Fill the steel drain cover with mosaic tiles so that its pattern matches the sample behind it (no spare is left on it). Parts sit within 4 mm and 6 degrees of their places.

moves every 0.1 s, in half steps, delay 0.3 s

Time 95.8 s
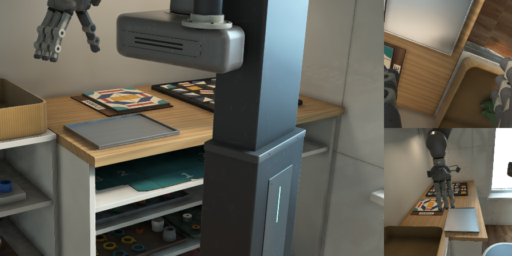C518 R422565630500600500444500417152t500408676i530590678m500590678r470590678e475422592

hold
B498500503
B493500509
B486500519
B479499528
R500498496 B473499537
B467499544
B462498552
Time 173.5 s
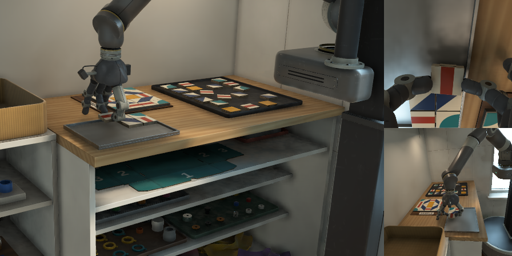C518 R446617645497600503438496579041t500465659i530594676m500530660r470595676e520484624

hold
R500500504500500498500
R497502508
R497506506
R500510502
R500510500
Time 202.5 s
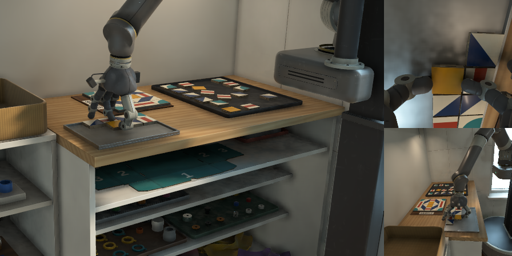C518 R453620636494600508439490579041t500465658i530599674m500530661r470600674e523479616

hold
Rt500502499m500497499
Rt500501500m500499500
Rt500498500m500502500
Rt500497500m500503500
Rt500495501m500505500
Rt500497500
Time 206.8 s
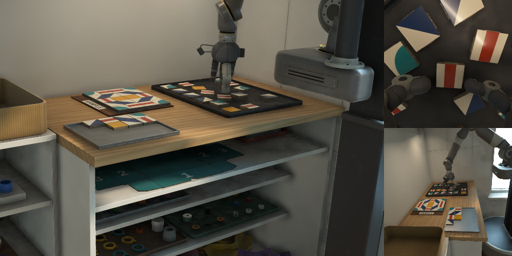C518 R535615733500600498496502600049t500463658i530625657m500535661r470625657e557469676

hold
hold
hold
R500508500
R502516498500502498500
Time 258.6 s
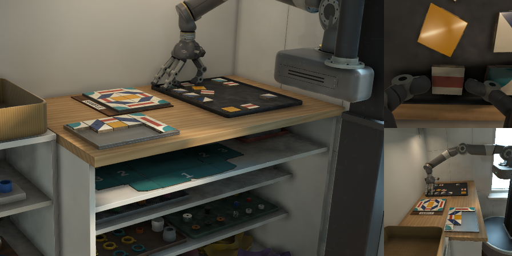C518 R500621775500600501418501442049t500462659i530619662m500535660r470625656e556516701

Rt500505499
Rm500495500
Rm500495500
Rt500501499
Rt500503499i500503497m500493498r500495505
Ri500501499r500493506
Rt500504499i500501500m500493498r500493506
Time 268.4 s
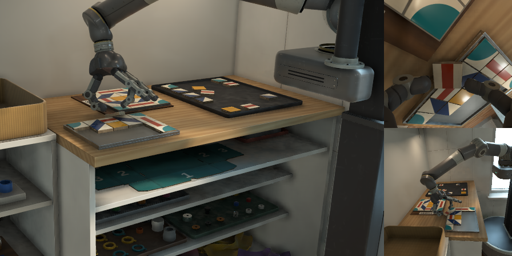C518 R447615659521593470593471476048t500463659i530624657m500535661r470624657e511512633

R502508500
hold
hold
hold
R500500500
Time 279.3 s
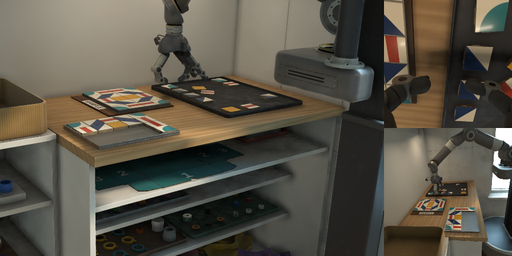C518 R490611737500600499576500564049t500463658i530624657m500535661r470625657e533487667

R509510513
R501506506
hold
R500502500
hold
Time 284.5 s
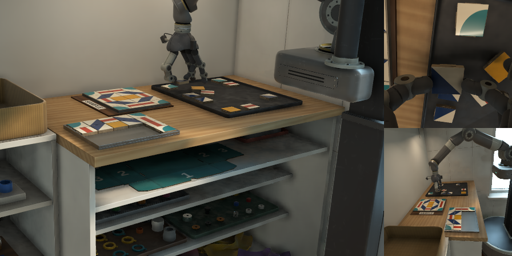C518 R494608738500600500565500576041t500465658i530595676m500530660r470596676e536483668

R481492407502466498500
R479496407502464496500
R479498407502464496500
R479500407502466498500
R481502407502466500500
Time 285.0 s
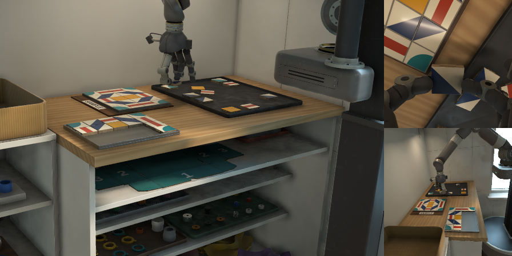C518 R488605712501600504536496593041t500465658i530595676m500530660r470596676e536471652

R479500409502466498500
R479500407502466498500
R479502407504466500500
R481504407504466500500
R479504407502466500500
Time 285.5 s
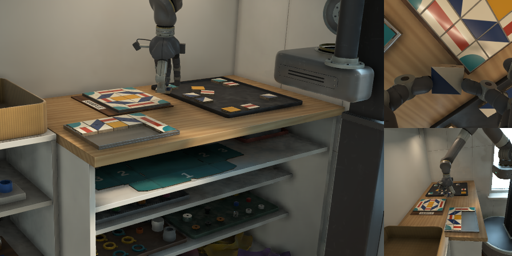C518 R482605686500600507503493600041t500465658i530595676m500530660r470596676e536465639

R481508407502464500500
R481512409502464500500
R481516407502466500500
R481518409504466502500
R480520413504468502500
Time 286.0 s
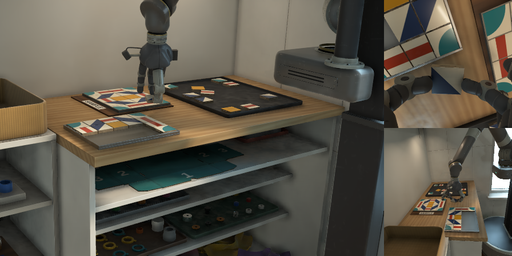C518 R476607660497599510470490595041t500465658i530595676m500530660r470596676e536463627

R483520423502472502500
R487520438500476502500
R491518453500482502500
R494514469500488500500
R496512481500494500500
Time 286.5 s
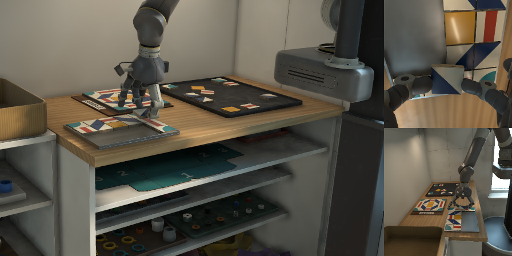C518 R471613638492599511444487582041t500465658i530595676m500530660r470596676e534465617

R499510494
R500506498500498502500
hold
R500498500500500500500
hold
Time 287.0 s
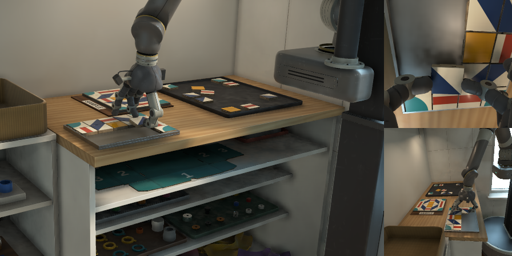C518 R470616633491599511439486578041t500465658i530595676m500530660r470596676e532467615

hold
R502502500500502498500
R504504500
R502508500
R502510500
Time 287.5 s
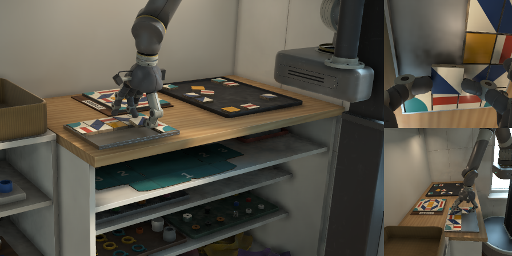C518 R470616633492599511439486578041t500465658i530595676m500530660r470596676e532467615

R500512500
R500510500
R500506502
R502502504
hold
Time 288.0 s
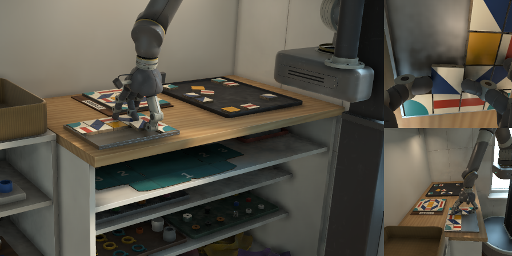C518 R470619633492599511440486578041t500465658i530595676m500530660r470596676e530469614

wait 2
Rt500504499m500493498
Rt500501500m500499500
Rt500498500m500502500
Rt500497500m500503500
Rt500495501m500505500
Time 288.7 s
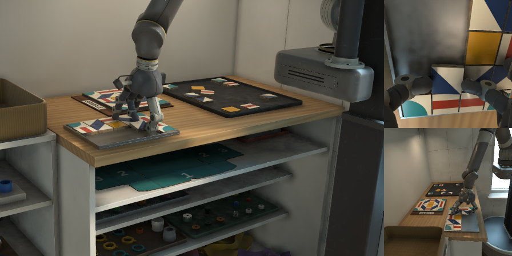C518 R470619634492599512439486578041t500465658i530595676m500530660r470596676e530469614

Rt500497500
hold
R500498502
R500492502
R500488500
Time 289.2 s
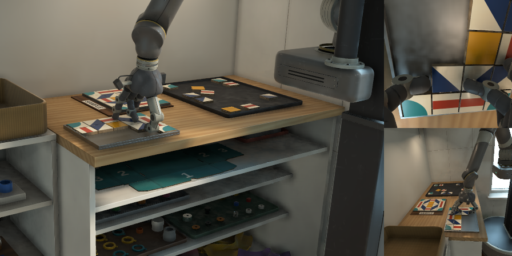C518 R470619634492599511439486578049t500462659i530595676m500534660r470596676e530469614

R506482503i500511494r500511494
R511476511t500501500i500520489r500517490
R523472525i500520488r500520487
R539472541498500498500i500514490r500516489
R555474559t500501500i500511492r500512491
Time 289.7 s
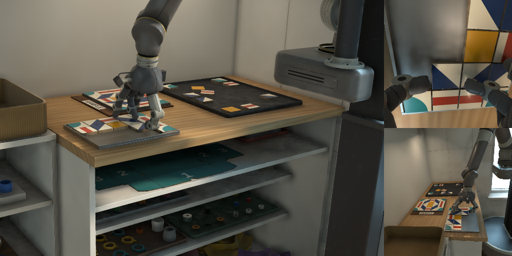C518 R471616634492599511439486578050t500461659i530600673m500534660r470601674e533466615

R571478577498500498500r500508494
R583480584496500498500i500506496r500505496
R584482587496500498500i500503498
R584488588496500498500
R584492588496500496500
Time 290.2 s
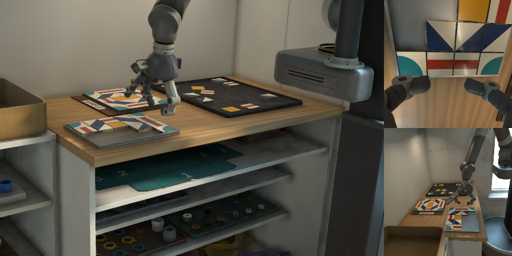C518 R486609650493599510439488578049t500462659i530623659m500534660r470623658e543456628

R584496588
R584498587498500498500
R584498587496500498500
R584498588
R584498588498500496500
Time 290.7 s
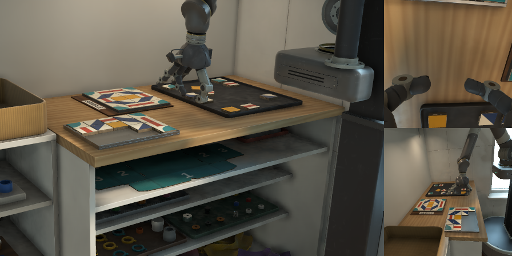C518 R510606674495600507439491579049t500462659i530624657m500535660r470625657e556451645

R584498587498500496500
R584500588496500498500
R584502588496500498500
R584506588
R582508586498500498500
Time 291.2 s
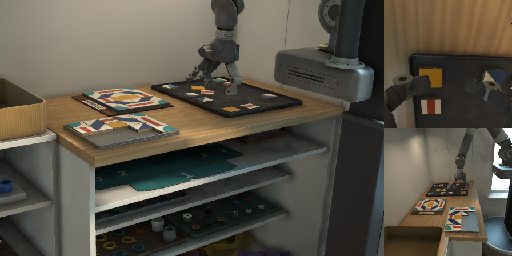C518 R533606698497600504438495578049t500462659i530624657m500535660r470625657e570451661

R584512587498500496500
R584514588498500496500
R581518584498500498500
R575518577498500498500
R565518566
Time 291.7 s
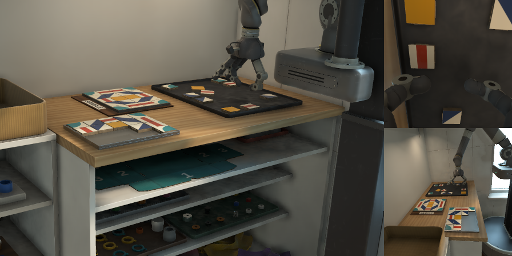C518 R557608722499600501438499578049t500462659i530624657m500535660r470625657e582456676

R548518552
R534516536500500500500
R521514523
R512510514
R505506505
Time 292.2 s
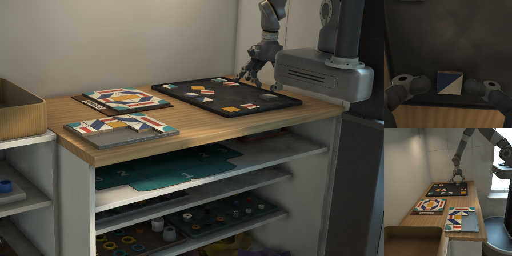C518 R575613740500600499437501578049t500462659i530624657m500535660r470625657e590464687

R502502502
hold
hold
R498508500500502498500
R500518502
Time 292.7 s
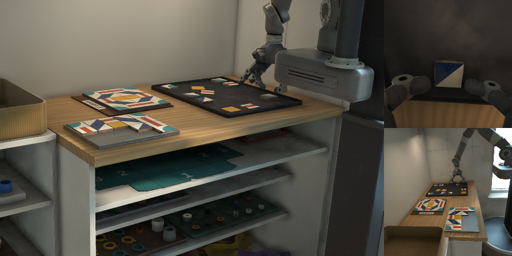C518 R577615743500600499437501578049t500462659i530624657m500535660r470625657e591465689

R500522502
R500522500
R500516500
R498510500
hold
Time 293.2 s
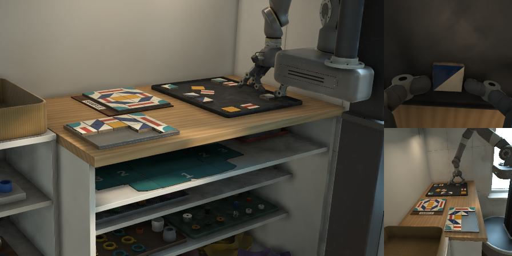C518 R577619743501600499438501579049t500462659i530624657m500535660r470625657e590467690

R500502500
hold
hold
Rt500504499m500496499
Rt500505499
Rm500495500
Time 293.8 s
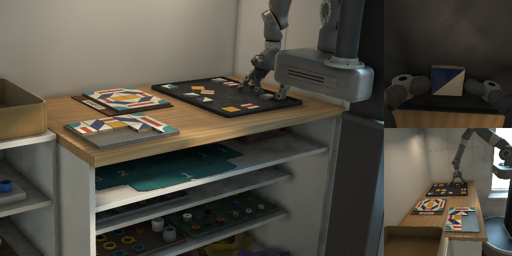C518 R577621744501600499438501579049t500462659i530624657m500535660r470625657e589469692

Rt500499501m500499500
Rt500501500i500498502m500495498r500499501
Rt500503499i500494505m500491496r500495505
Rt500505498i500493506m500490496r500491508
Ri500492506r500492507
Rt500508497i500492506m500489497r500492506
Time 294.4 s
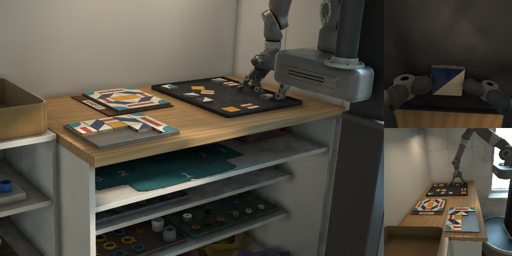C518 R577621743501600499438501579043t500465658i530624658m500531660r470624658e589469692

Rt500506498i500492506m500492499r500492506
Ri500492506r500495504
Ri500492505m500492497
R502502496t500507497m500491496
Rt500508497i500493505m500489496r500497502
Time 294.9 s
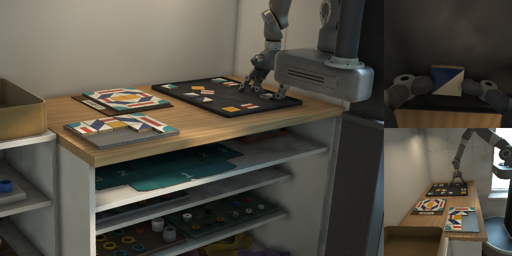C518 R577621744501600500438500578041t500465658i530614666m500530660r470613667e589468691

R502500498t500509497i500492505m500488496r500496503
hold
R502500500
R502498498i500492505r500497502
R502494498
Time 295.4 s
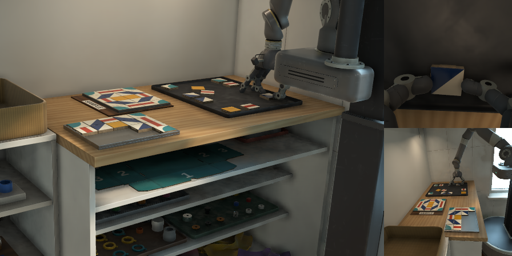C518 R577620744500600500438500579041t500465659i530610669m500530660r470612668e590468691

R500488500i500492505
R500482500498500498500
R500478500i500497502r500499501
R498476500
R493474493500502498500
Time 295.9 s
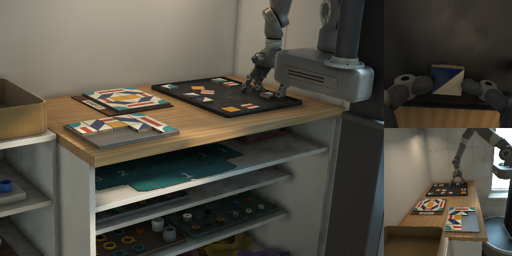C518 R577618743501600500438501579041t500465659i530602673m500530660r470608670e590467690

R488472484500506498500i500501499
R475474469500512500500
R463476453500518500500
R449478438502524500500i500498501r500502499
R436480424502528498500
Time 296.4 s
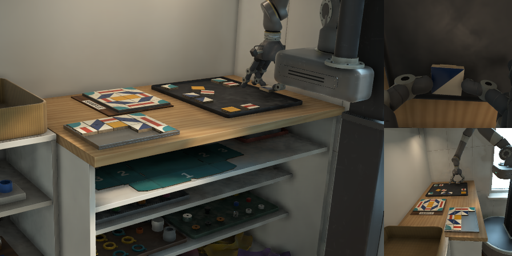C518 R575611741502600500441501581041t500465659i530601674m500530660r470606672e588461684

R433482418502528498500
R433486418502530498500
R435492418502530498500
R433496420502530498500
R433498420500530498500
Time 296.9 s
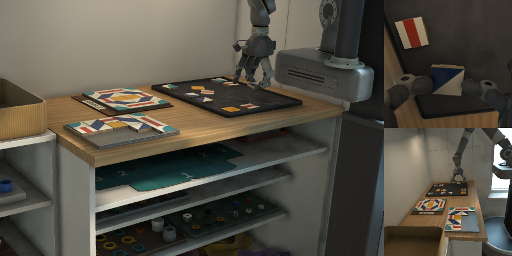C518 R559606722502600502463499593041t500465659i530600675m500530660r470608671e576453669

R433500418500530498500
R433502418502530498500
R433500418502528498500
R433500418500530498500
R435500420500530498500
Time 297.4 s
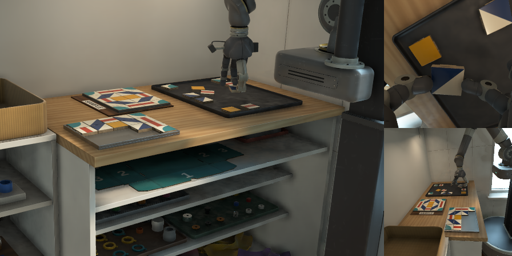C518 R543605701505600502488498599041t500465659i530600675m500530660r470608670e565451656

R433502420502530498500
R433502418502530498500
R433500418500530498500
R433500420500530498500
R433502420500530498500
